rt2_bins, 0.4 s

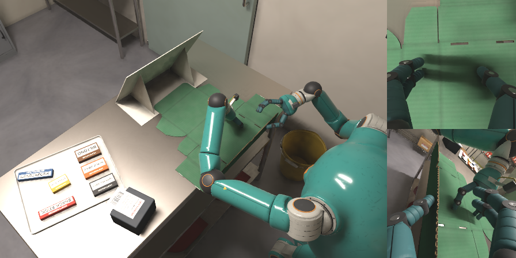R 438 -98 86, 34 90 -28, 73 -7 68, 63, tips 0 -38 145, 12 43 146, -12 43 146. L 570 -52 22, 1 -50 -86, -100 7 -5, 89, tips 0 52 146, 12 -53 147, -12 -55 147. Base. Camera 63 755 1158, 41 -45 -79, -74 -67 0

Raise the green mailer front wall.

0 120 128 129 128 128 128 125 128 126 128 128 128 128 128 128 128 128 128 128 128 128 128 67 128 129 127 128 128 128 128 129 127 128 128 128
